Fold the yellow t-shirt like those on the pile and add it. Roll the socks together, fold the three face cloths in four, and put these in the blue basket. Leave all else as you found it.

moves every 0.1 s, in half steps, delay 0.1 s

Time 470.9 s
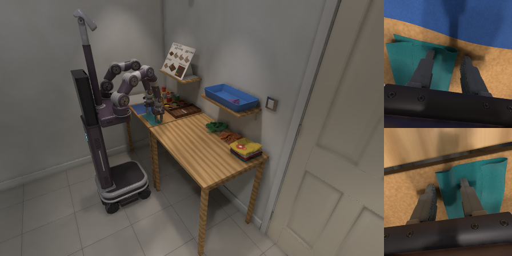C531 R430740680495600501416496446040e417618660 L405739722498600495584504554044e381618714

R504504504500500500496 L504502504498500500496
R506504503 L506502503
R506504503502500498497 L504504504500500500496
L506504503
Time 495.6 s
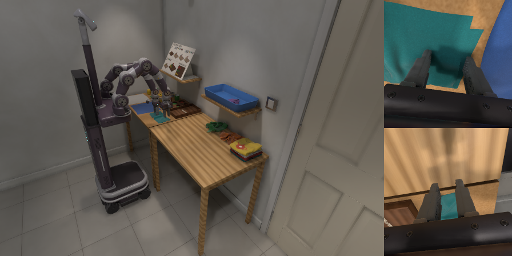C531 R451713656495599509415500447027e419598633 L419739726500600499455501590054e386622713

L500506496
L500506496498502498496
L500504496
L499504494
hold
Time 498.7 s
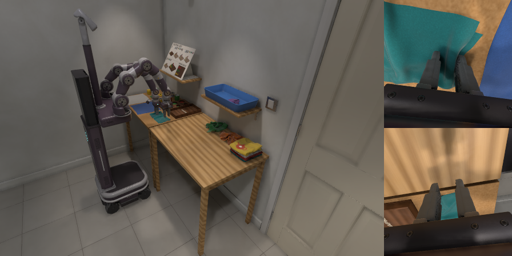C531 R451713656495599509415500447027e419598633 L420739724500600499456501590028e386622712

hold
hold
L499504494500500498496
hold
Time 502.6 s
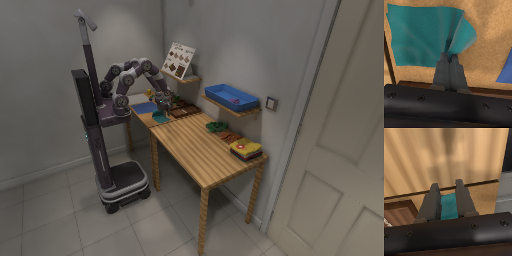C531 R451713656495599509415500447027e419598633 L430724708500600500451500587004e386614700

hold
hold
hold
L498498502
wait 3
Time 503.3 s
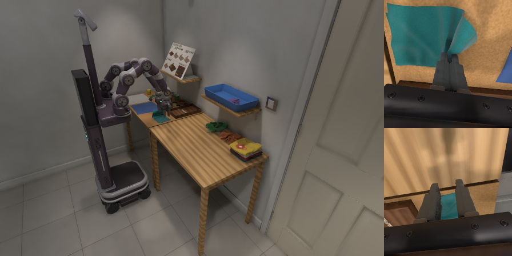C531 R451713656495599509415500447027e419598633 L430724708500600500451500587004e386614700

L503498492500498500500
L510498481
L521500468502496500500
L526502457502494500500
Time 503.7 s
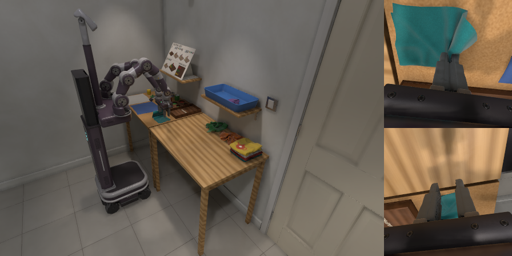C531 R451713656495599509415500447027e419598633 L432724705500600500450500587004e386614699

L527512453500494498500
L526524457
L521536466498498498500
L514542475500498500500
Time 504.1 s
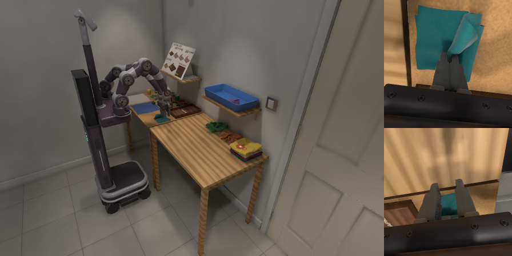C531 R451713656495599509415500447027e419598633 L438728695500600500447500585004e390619693

L507536485500498500500
L501526494500498498500
L498512498
hold
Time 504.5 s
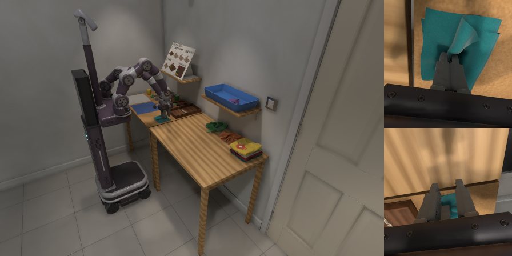C531 R451713656495599509415500447027e419598633 L440735693500600500446500584004e394626691

hold
hold
hold
L503500494498500500518
L509502485498502500520
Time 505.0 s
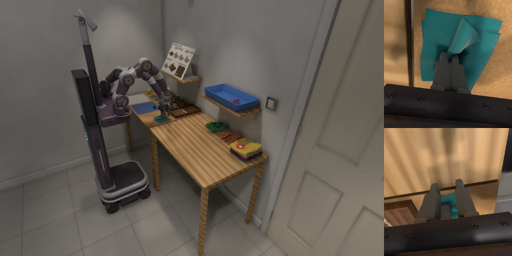C531 R451713656495599509415500447027e419598633 L440735692500600500446500584007e394626691

L507502487
L503500494500500500500
L507500487
L512502479
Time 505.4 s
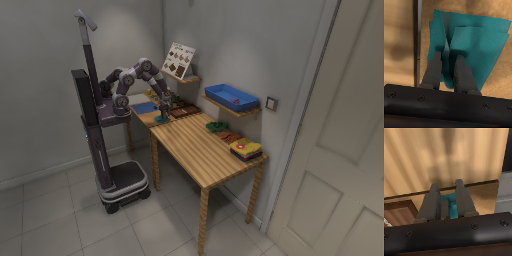C531 R451713656495599509415500447027e419598633 L442736690500600500446500584024e395628689

L514500475
L514496475500500500504
L510486479
L507476487
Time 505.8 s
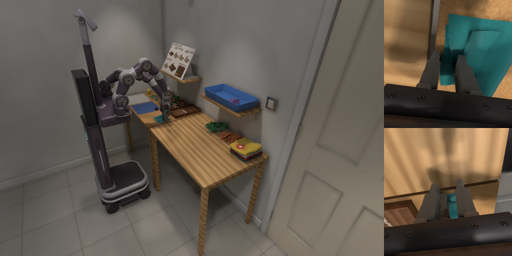C531 R451713656495599509415500447027e419598633 L445736684499600500446500584028e396630686

L502482496
hold
hold
hold
hold
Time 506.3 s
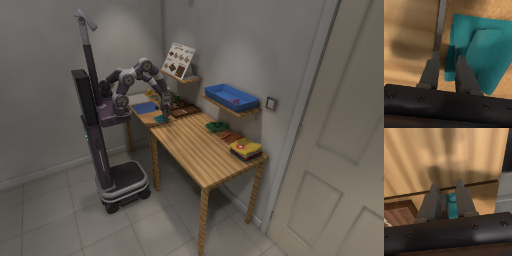C531 R451713656495599509415500447027e419598633 L446733683499600500446500584028e395629685

hold
L493490507
L487480513500500498506
L480474526
L472472539500500500505
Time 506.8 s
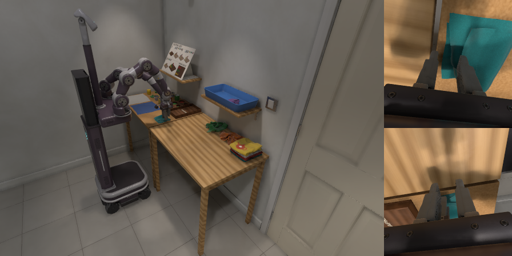C531 R451713656495599509415500447027e419598633 L445731685500600500446500584034e394627686

L466480546
L465490550500500502504
L463496550
L465498550
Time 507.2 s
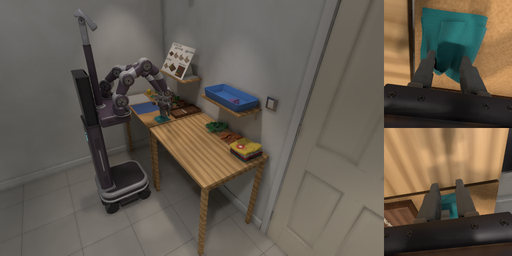C531 R451713656495599509415500447027e419598633 L438728696500600499447501584042e391620692

L472498541
L479498528
L487498513
hold
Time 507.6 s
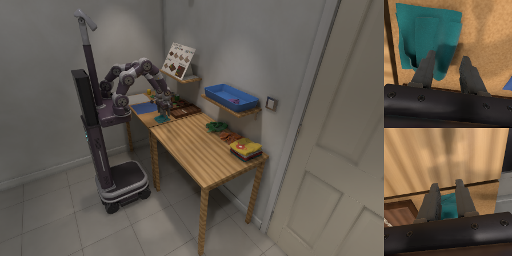C531 R451713656495599509415500447027e419598633 L432728703500600499446500584042e388617697

hold
hold
L498502502500502498500
L498508502498502496500
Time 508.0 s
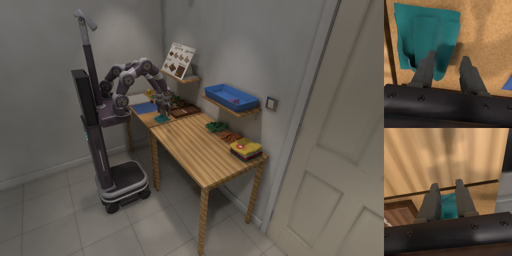C531 R451713656495599509415500447027e419598633 L432728703500600500447500585042e388617697

L498518502494504497500
L498526504493506495497
L498530504493506495500
L498530502
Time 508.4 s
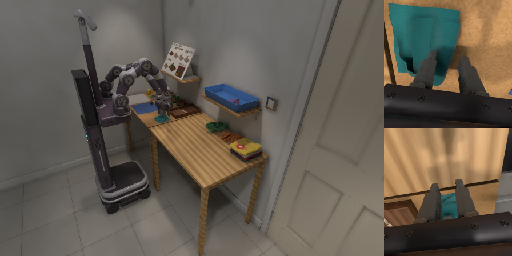C531 R451713656495599509415500447027e419598633 L432733704502600496450505586039e389620699

L498524500
L498516498500500498500
L498508498
hold
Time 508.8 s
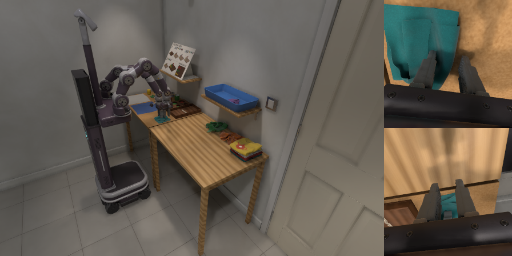C531 R451713656495599509415500447027e419598633 L432738704503600494451507587039e390624700

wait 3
L498500500
L498502500
L498502500
L498502500
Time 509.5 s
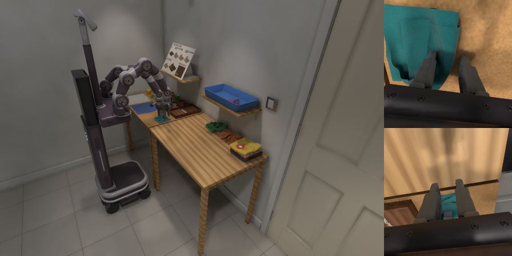C531 R451713656495599509415500447027e419598633 L432738704504600494451507587039e391624700

L498502500
L498502500
L498504498
hold
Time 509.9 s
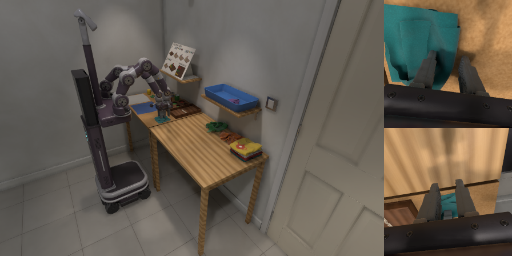C531 R451713656495599509415500447027e419598633 L432739704504600494451507587039e391625700

L500502498
L500502496498500500497
L501502494
L501502494500500500496
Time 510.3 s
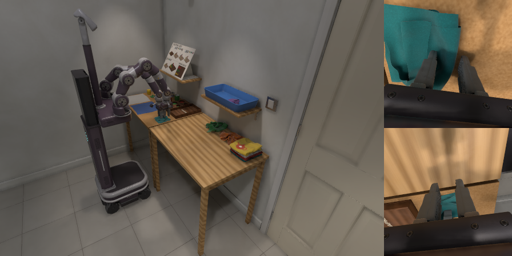C531 R451713656495599509415500447027e419598633 L433739704504600494451507587036e391625700

L501502494
L501502494498500500496
L501502494
L499502494500500498495
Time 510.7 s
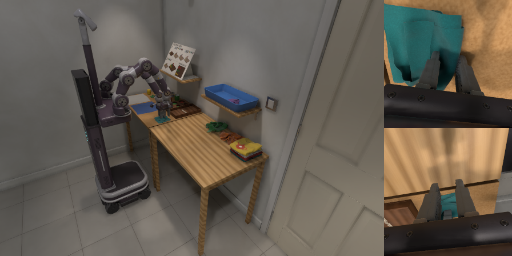C531 R451713656495599509415500447027e419598633 L433739703503600495450506587029e391625700

L501502494
L501500494498500500497
hold
L500502496500500500496
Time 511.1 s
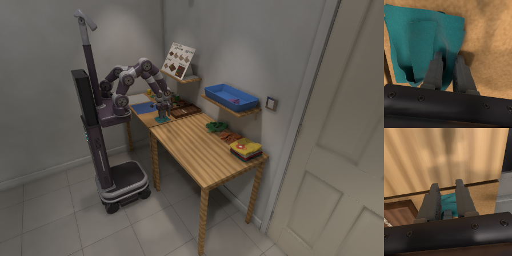C531 R451713656495599509415500447027e419598633 L434739702504600494451507587021e391625699

L500502496
L500502496500500500496
L501502494
L502502496500500500496
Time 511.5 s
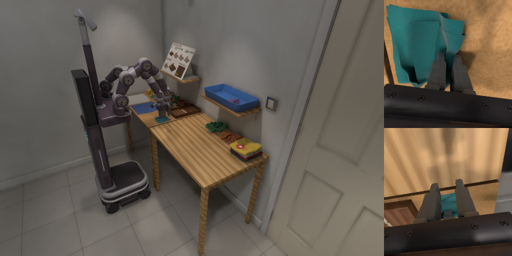C531 R451713656495599509415500447027e419598633 L434739701503600494451507587013e392626698

L500502496
L500502496500502500494
L500500496500502500494
L500502498500500498495
